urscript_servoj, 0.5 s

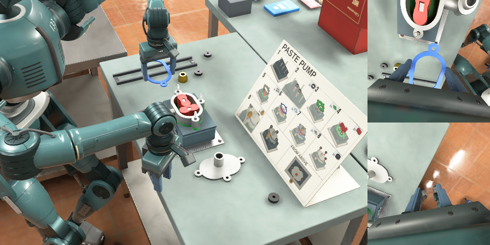R joints 96 28 -98 80 -84 87 -125, 537 -141 143, 0 0 -100, -7 -100 0, 37. L joints 107 68 -106 129 -84 89 15, 338 266 145, -4 4 -100, -71 -70 0, 83. Torso joints 363. Base. Camera 879 -829 1044, -28 68 -68, 92 38 0
servoj([1.6820, 0.4972, -1.7033, 1.3906, -1.4655, 1.5111, -2.1882]) # right
rq_move(169) # right
servoj([1.8678, 1.1798, -1.8494, 2.2560, -1.4743, 1.5513, 0.2630]) # left
rq_move(62) # left
set_torso([0.363])
set_base([0.000, 0.000, 0.0000])

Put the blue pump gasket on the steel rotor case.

servoj([1.6817, 0.4980, -1.7032, 1.3915, -1.4654, 1.5105, -2.1882]) # right
servoj([1.8388, 0.8183, -1.8039, 1.8488, -1.4019, 1.5002, 0.2079]) # left
rq_move(86) # left
set_base([0.000, 0.000, 0.0001])
